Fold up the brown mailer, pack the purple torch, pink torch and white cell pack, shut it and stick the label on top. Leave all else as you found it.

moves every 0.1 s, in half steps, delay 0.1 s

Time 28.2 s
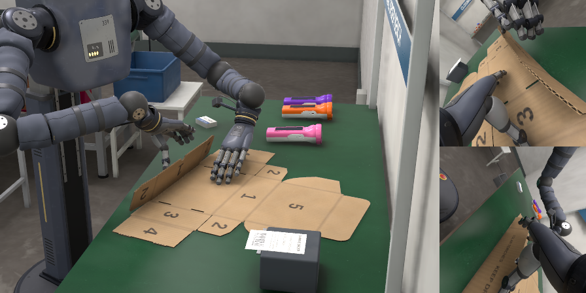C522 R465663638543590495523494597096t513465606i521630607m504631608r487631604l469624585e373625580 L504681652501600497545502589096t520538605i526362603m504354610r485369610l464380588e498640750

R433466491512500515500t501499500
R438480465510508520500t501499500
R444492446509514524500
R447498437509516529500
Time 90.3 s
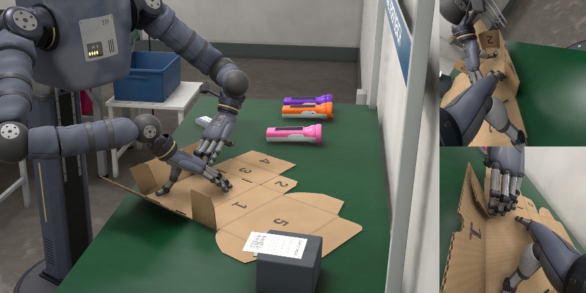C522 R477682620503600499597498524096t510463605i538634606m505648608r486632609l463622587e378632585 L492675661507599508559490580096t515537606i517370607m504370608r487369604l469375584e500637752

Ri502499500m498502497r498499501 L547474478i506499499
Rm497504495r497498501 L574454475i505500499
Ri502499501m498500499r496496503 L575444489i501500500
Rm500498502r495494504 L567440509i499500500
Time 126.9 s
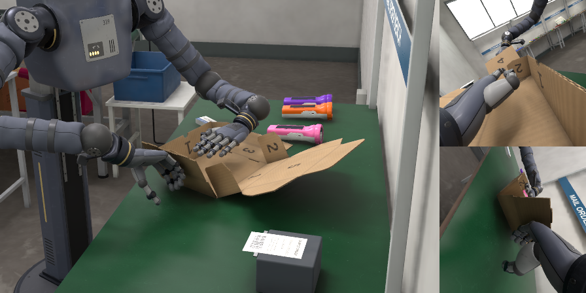C522 R459666589548586483554486583061t515509625i521586626m504585626r488586622l472588610e347613577 L491669651460586468540548578048t549415564i527357597m504346602r483355597l461375583e490646754

R462444450509516514500t501478495i500524493m500526494r500518497l500519490e471450491 L554448514510488515500
R472430472510518515500t500478492i500524488m500521491r500523490l498525484 L563466509514486520500
R486418497510520515500t501475487i500526483m500523486r500527483l497522482 L568476505515484524500
R497418516513522517500t499480487 L570482506516482526500
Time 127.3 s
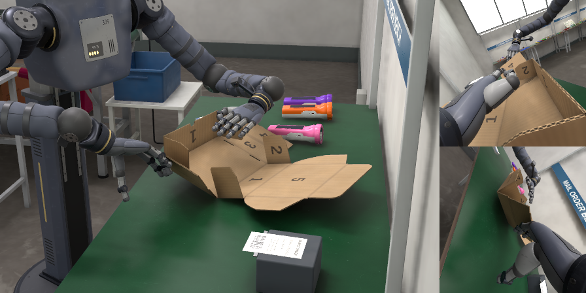C522 R452654580538591484564486576096t516484621i521612620m504612621r488610618l473609599e343605576 L502659654453583471529546584048t549415564i527357597m504346602r483355597l461375583e494642753

R511432534513522517500l498507493 L577492512516482526500
R523452551510520515500t499495495m500506495l499505494 L579502518515484524500
R536478568509516514500t500498497i500501499 L552504513511490513500
R545498581509516512500
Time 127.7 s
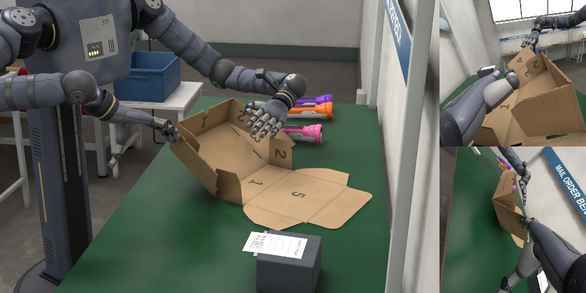C522 R453640587524596487577489563096t515465608i521629608m504628610r488630604l470624585e346601574 L518657656441576474509539592048t549415564i527357597m504346602r483355597l461375583e499637749

R550508588508516510500m500502499
R550510588508514510500 L497498499500500500500
R552512589509514512500e589522499 L500500500
R553512591509514512500e594524506
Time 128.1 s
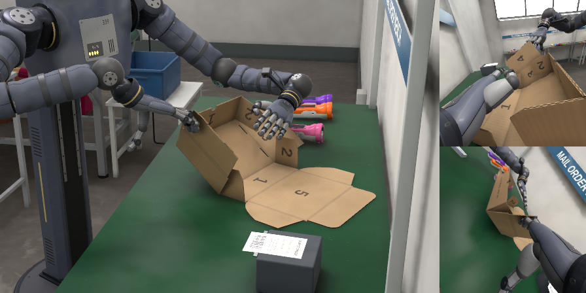C522 R463641606515598491584492553096t515464606i521630607m504631608r488631604l470623586e363607572 L520657657440576474507537593048t549415564i527357597m504346602r483355597l461375583e500637748

R552510589508514510500m499500500e597528515
R552512587508516510500e598528523
R552512587508516510500e597524530
R548512583508514510500e590520535
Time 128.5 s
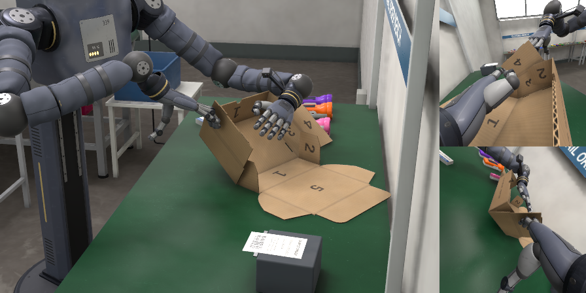C522 R475643626505600496590497543096t515464606i521630607m503631608r488631604l470623586e384613575 L520657657440576474507537593048t549415564i527357597m504346602r483355597l461375583e500637748

R530506551
R509502518503502501500m501500500
hold
Ri502503498
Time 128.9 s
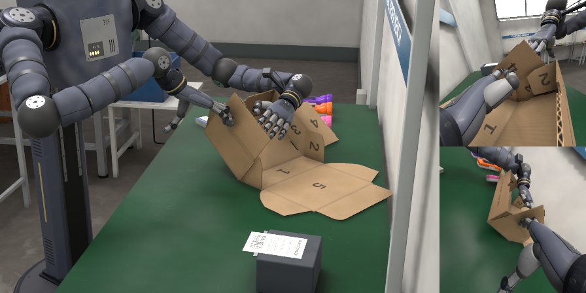C522 R481645637500600499593500537096t515464606i520628608m503631608r488631604l470623586e397615580 L520657657440576474507537593048t549415564i527357597m504346602r483355597l461375583e500637748

hold
Rt504502505i501504496m500496506r497496505l492500500
Ri503502500
Rt504503505i505497504r498496505l494500500
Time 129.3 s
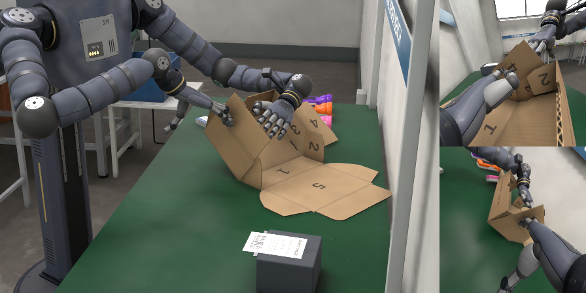C522 R481645637501600500593499537096t516464608i520628607m504630609r487630605l468623586e397615580 L520657657440576474507537593048t549415564i527357597m504346602r483355597l461375583e500637748

Rt499504504i507496505m500498504r500496505l499500500
Ri507495505
Rm500501502r500499502
Ri500503499m500503500r500502500
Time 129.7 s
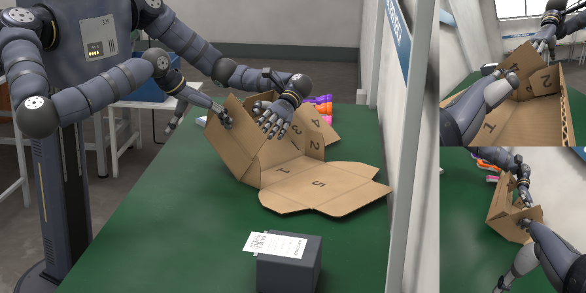C522 R481645637501600500593499537096t518469614i525624612m504627616r485625612l463623586e397615580 L520657657440576474507537593048t549415564i527357597m504346602r483355597l461375583e500637748

Ri495510493m500504499r500503499
Ri492512491m500504499r500504499
Rt500498499i491510491m500504499r500504498
Ri493509491m500504499r500503498
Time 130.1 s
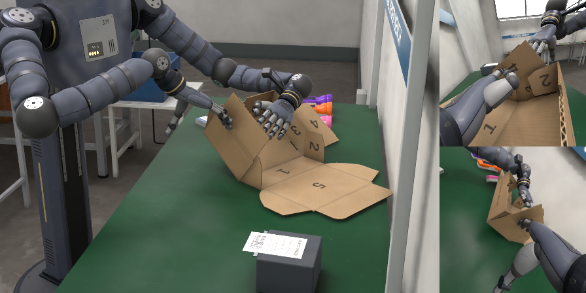C522 R481645637501600500593499537096t517470615i521629610m504631615r485628612l463623586e396616580 L520657657440576474507537593048t549415564i527357597m504346602r483355597l461375583e500637748

Ri497508493m500504499
Ri503507494m501504499
Ri508505496m501504499
Ri510503497m501504498
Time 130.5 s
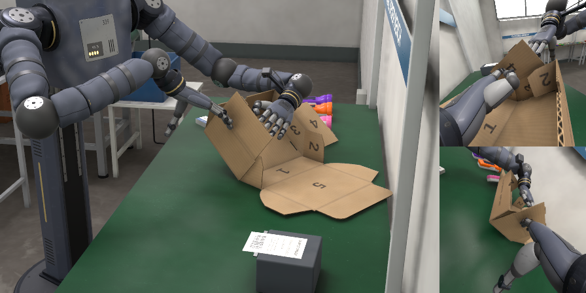C522 R480645637500600500593500537096t518472616i517633606m503637614r485631610l463623586e396616580 L520657657440576474507537592048t549415564i527357597m504346602r483355597l461375583e500637748

Ri510500500m500504498
Ri509499501m500504498
Ri506499502m500504498
Ri500499502m500505496
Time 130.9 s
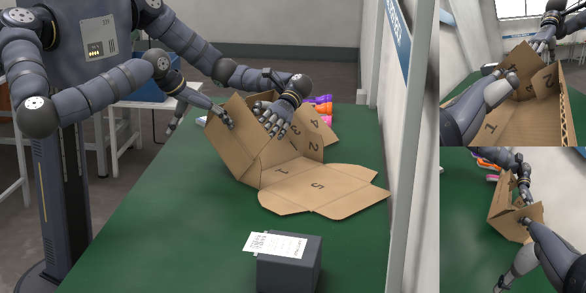C522 R481645637500600500593500537096t518472616i527632607m504641612r485631610l463623586e396615580 L520657657440576474507537593048t549415564i527357597m504346602r483355597l461375583e500637748

Ri494498502m501508494
Ri491498501m501509492
Ri491499499m503511490
Ri498501499m505511489 Lm502501500
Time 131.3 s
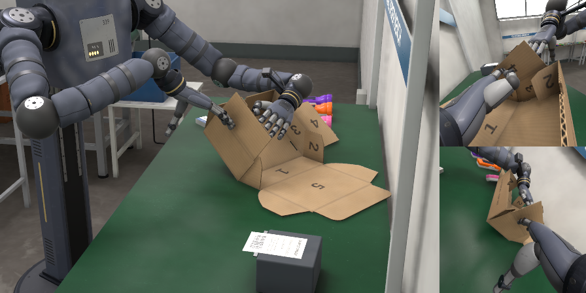C522 R481645637500600500593500536096t518472616i522630609m502643611r485631610l463623586e396615580 L520657657440576474507537593048t549415564i527357597m503346602r483355597l461375583e500637748

Ri502502499m507511489 Lm503500500
Ri504501499m508510489 Lm503501500
Rm508509490 Lm503501501
Rm508508491 Lm503502502
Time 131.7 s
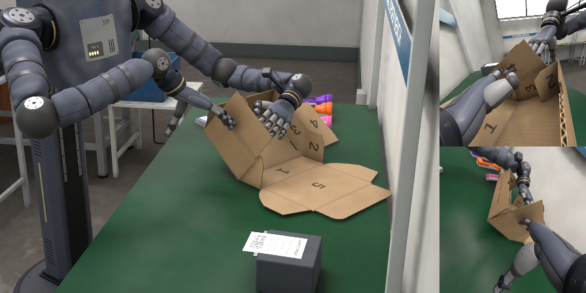C522 R481645637500600500593500536096t518472616i521631608m504647608r485631610l463623586e396615580 L520657657440575474507537592049t549415564i527357597m505346601r483355597l461375583e500637748

Rm506507491 Lm501502503
Rm504507492 Lm500503504
Rm501507492 Lm498503505
Rm498507493 Lm497502503
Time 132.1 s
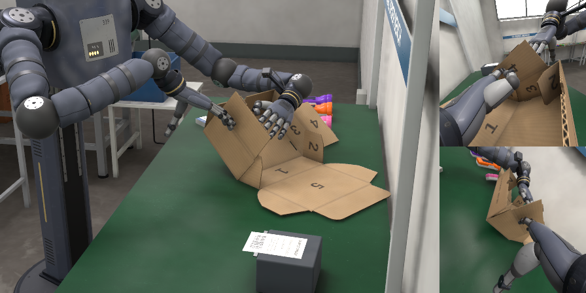C522 R481645637500600500593500536096t518472616i522631608m507647608r485631610l463623586e396615580 L520657657440575474507538592048t549415564i527357597m506347603r483355597l461375583e500637748

R496498500t497521509i499489508m497471516r503478511l509496505 L500488500m497500500
R474502482t497527509i499483512m499450518r503471512l509490510 L500452500m498498497
R450504469t498524507i499483511r502475509l507490509 L507420506m500496495
R441496473500502500500i500486509m500475503r500486502l502489509 L520420520m502498497
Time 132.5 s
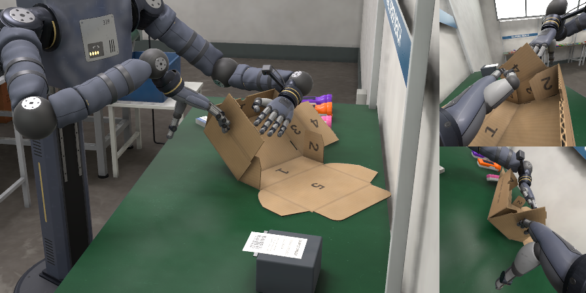C522 R478646635500600500593500537096t515487623i521621615m504621622r487612619l470618591e393615579 L520653657440575474507537592047t549415564i527357597m502348604r483355597l461375583e501636749

R443484491500504500500t500509500i500488507m500490500r500489500l500489508 L539436535m502500500
R450466521502508499500i500487505m500488500r500488500l500490507 L557454549
R457450544502512499500t500495499i500487502m500488500r500487500l500490506 L568468558e524462512
R465440556502514499500i500491501m500488500r500487500l501492504 L570478562
